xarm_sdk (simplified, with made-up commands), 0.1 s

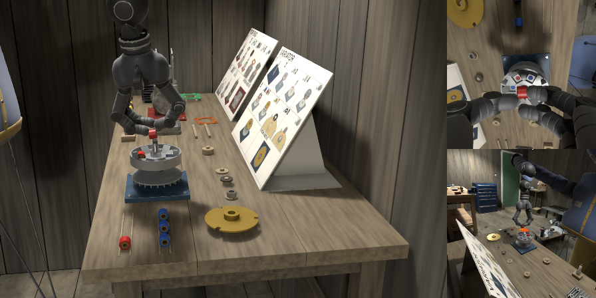R 589 -93 151, 8 22 -97, -99 -9 -10, 4, tips 0 -16 158, 15 16 161, -15 6 159. Base. Camera 827 -1050 456, -9 94 -34, 100 9 0
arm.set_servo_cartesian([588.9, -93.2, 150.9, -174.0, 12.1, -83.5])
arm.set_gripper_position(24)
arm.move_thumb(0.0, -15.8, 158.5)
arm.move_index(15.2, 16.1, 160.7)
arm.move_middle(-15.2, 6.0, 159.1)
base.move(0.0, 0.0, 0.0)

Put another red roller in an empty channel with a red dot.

arm.set_servo_cartesian([593.6, -55.5, 150.9, -178.2, 17.0, -103.1])
arm.set_gripper_position(0)
arm.move_thumb(0.0, -13.2, 156.9)
arm.move_index(15.2, 11.7, 158.8)
arm.move_middle(-15.2, 5.8, 159.0)
